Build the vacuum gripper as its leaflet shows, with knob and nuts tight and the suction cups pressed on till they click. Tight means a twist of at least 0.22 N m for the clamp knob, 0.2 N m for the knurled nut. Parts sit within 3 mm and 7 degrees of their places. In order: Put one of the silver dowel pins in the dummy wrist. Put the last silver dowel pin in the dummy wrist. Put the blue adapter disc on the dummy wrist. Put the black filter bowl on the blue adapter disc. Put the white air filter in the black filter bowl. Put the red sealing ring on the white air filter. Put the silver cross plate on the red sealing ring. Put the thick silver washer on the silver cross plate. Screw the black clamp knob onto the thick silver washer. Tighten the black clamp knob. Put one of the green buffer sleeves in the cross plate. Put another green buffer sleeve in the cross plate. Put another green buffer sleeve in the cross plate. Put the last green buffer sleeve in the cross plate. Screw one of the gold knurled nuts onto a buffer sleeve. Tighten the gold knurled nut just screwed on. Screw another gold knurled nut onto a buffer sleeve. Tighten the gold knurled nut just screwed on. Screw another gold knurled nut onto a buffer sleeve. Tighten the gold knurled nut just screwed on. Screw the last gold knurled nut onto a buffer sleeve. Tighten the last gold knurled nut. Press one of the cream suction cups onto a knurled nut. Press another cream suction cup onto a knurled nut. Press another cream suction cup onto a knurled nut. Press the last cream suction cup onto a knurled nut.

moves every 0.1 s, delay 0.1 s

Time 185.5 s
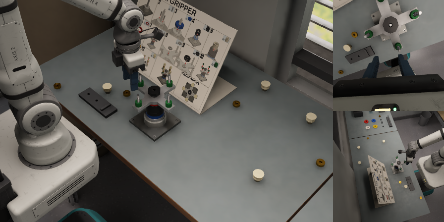C546 R473721497500600499549499413044e411609455

R485529540500481501500
R487534540501480500500
R489537539501480500500
R491539538501481500500
R494542536502482500500
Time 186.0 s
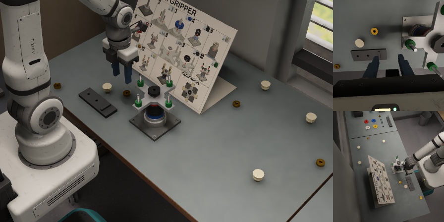C546 R465736517500600498576499435044e424610469

R499545530502485500500
R504545521501490500500
R507538512501495500500
R508528505
R505514501501499500500
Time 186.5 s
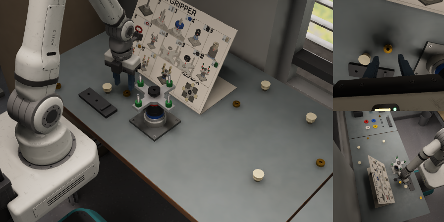C546 R466759531500600500588500453044e441620495

hold
hold
hold
hold
R499507503
